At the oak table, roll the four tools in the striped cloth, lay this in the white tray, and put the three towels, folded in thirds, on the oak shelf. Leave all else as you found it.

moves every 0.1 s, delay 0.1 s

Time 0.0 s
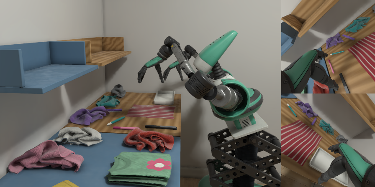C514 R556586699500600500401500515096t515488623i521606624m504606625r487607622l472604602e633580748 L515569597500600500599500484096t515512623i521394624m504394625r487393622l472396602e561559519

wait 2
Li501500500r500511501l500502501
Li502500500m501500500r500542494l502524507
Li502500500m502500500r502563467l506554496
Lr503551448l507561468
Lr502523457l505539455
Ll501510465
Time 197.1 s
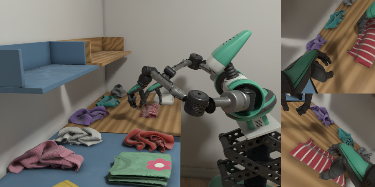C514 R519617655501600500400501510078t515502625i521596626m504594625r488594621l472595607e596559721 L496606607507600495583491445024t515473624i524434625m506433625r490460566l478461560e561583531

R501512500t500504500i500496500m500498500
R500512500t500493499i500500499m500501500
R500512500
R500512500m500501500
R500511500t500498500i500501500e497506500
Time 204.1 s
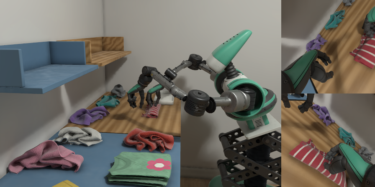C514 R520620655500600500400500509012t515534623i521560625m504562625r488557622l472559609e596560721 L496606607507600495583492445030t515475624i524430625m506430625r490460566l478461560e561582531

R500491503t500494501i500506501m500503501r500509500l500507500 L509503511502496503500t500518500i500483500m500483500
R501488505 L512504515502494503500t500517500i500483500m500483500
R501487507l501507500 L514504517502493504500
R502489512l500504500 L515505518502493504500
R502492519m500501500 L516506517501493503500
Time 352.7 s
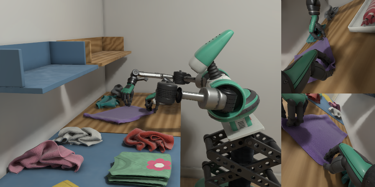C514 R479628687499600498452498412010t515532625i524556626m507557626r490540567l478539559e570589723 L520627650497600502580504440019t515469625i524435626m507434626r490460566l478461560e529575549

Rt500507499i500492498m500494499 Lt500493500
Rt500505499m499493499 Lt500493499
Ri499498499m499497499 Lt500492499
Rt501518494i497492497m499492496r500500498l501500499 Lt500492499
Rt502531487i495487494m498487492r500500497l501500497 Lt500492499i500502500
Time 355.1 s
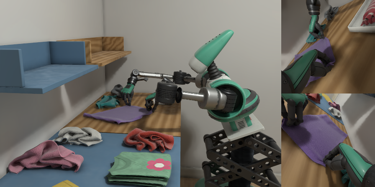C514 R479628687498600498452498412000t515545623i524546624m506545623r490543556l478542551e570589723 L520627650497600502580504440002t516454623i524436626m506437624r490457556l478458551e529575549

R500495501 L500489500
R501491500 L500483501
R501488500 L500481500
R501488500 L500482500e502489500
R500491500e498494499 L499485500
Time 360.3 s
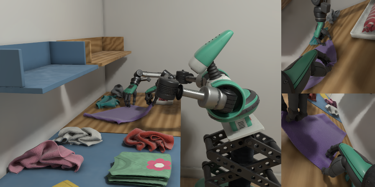C514 R483628685498600498443497418042t515517625i524574626m506573625r490540566l478539559e575588727 L520617650497600501580503440002t516454623i524437626m506437624r490457556l478458551e530570549

Rt500506500i500495500m500495500
Rt500507500i500494500m500495500
Rt500507500i500494500m500495500
Rt500508500i500494500m500495500
Rt501508500i500493500m500495500
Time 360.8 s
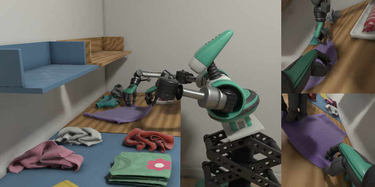C514 R483628685498600498443497418029t514522625i524565626m506565626r490540566l478539559e575588727 L520617650497600501580503440002t516454623i524437626m506437624r490457556l478458551e530570549

Rt501509499i500493500m500495500
Rt501509499i500493499m500495500
Rt500509499i500492499m500494500
Ri500493500m500494500
Rt500506500i500494500m500494500
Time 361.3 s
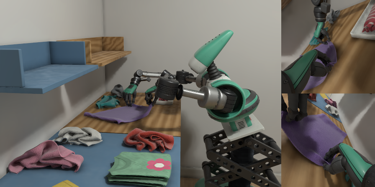C514 R483628685498600498443497418011t515531625i524556626m506558626r490540566l478539559e575588727 L519617650497600501580503440002t516454623i524437626m506437624r490457556l478458551e530570549

Rt500506500i499493499m500494500
Rt500507499m500493499
Rt500504499m500497499
Rt501518494i497491496m499491495r500500499l501500499
Rt503530488i495485494m498486492r500500497l501500497
Rt505539481i494481491m498481488
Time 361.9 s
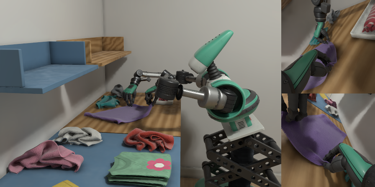C514 R483628685498600497443497418003t515534625i524550626m506553627r490540566l479539559e575589727 L519617650497600501580503440002t516454623i524437626m506437624r490457556l478458551e530570549

Ri494480491r500500497
Rm503484490r500500497l500500498
Rl501500498
Rm499482489r500500497l501501498
Rr500500497l500501498
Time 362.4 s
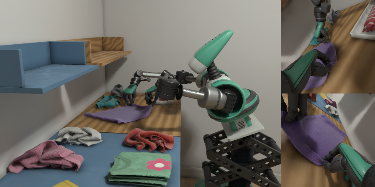C514 R483628685498600497443497418000t515535625i525549625m506552626r490540561l479539556e575589727 L519617650497600501580503440002t516454623i524437626m506437624r490457556l478458551e530570549

R501504500l500500498
R501501500r500501498l500500498 L500499499
R501497500500501500500l500501498 L499497499
R501490500500502500500r500501499 L499495498501500500500
R501482501499503501500r499501499 L499493498501500501500
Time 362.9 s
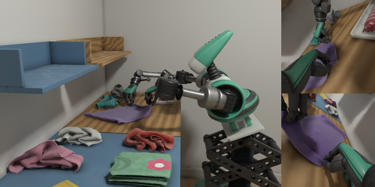C514 R483628685498600498442497418000t515535625i525549625m505552626r490541558l479541552e576588728 L519616650497600502580503440002t516454623i524437626m506437624r490457556l478458551e530570549

R501476500498504501500l500501499 L499491496501500501500
R502474500498505501500r499501499e505489503 L497488494501499502500
R503470499497507503500r500501499e509488505 L493482489502499503500
R504465498496510504500r500502499e512489507 L490475484504498505500
R506459497495512505500e515490508 L487469479505497506500
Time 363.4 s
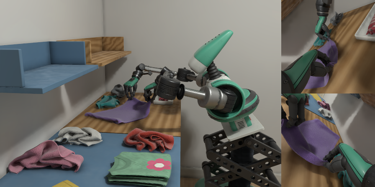C514 R483616685495600495436493423000t515535625i525549625m505552626r490542556l478542551e578584729 L517611647494600504580507441002t516454623i524437626m506437624r490457556l478458551e531568545

R507458496494513506500e515491508 L485467476505497507500
R506456495494513507500e515490507 L483463476505497508500
R507457494494513507500e514490506 L484464476504497508500
R508458493494513507500 L484462476505497508500
R508458492495512508500 L485462477505497508500
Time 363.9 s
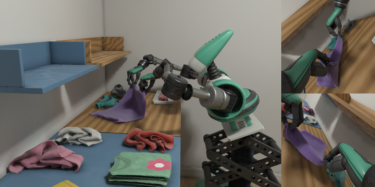C514 R486591682480597486421476444000t515535625i525549625m505552626r490543556l478542551e586579733 L508591635480597513581524447002t516454623i524436626m506437624r490457556l478458551e536564531

R508459491495511509500 L485461479505497508500
R509459490496511509500 L485460481504496508500
R509461489496511509500 L486460481505496509500e511492488
R509460489496511509500 L486460481505496509500e511493487
R509460489496510509500 L485460481505496509500m499515493e510494489
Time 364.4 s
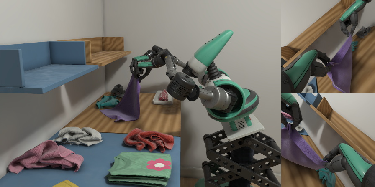C514 R490570677462591485417459463000t515536625i525549625m505552626r490543556l478542551e591575735 L500570624464591520579541455002t516453623i524436626m506437625r490457556l478458551e542562522

R509459489496510509500e501486497 L486459482505497509500
R508459490496509509500e501486497 L488458483504497509500
R508457492497508510500 L489457485504497509500m500516493
R507457494498507510500 L491457488505497510500
R506456495498507510500 L492455491505497510500
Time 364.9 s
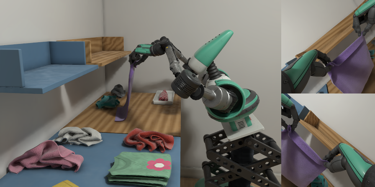C514 R494547671445582486421443479000t515536625i525550626m505552626r490543556l478542551e591568733 L493548617449582525574557463002t515453623i524436626m506436625r490457556l478458551e546558518

R506454495498507510500 L493454492505497510500
R506455495498506510500e496484492 L493455492504497510500e504489503
R505458495498506510500e497484492 L493458492504497509500m498517492e504489503
R504464497498505509500e497486493 L494463493504497508500e503491503
R503474499499504506500 L495474495503498506500
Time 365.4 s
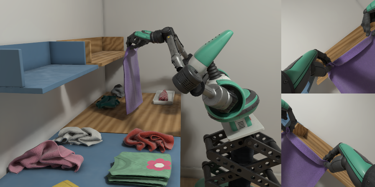C514 R496524667430570490430429490000t515536625i525550626m505552626r490543556l478542551e588560729 L489525614436571529564571471002t515453623i524437626m507435626r490457556l478458551e548554520

R502485501500502503500t505537482 L497486496502499504500
L498495497
R500499503
hold
L499500498
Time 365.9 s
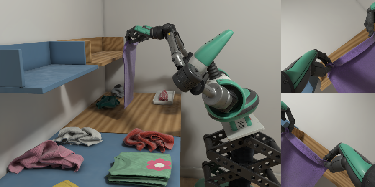C514 R496519667426567491433426493000t515536625i526550626m505552626r490543556l478542551e588557727 L488519613432567531561574473002t514453623i524437626m506435626r490457556l478458551e548552520

hold
hold
hold
hold
hold
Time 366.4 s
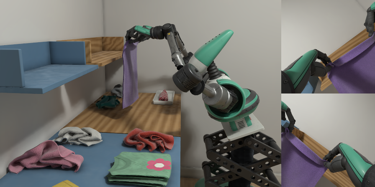C514 R496518667426567491433426493000t515536625i526550626m505552626r490543556l478542551e588557727 L488519613432567531561575473002t514453623i524437626m506435626r490457556l478458551e548552520

hold
hold
hold
hold
hold
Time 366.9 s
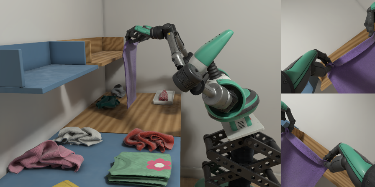C514 R496518667426567491434426493000t515536625i526550626m505552626r490543556l478542551e588557727 L488519613432567531561575473002t514453623i524437626m506435626r490457556l478458551e548552520

hold
hold
hold
hold
hold
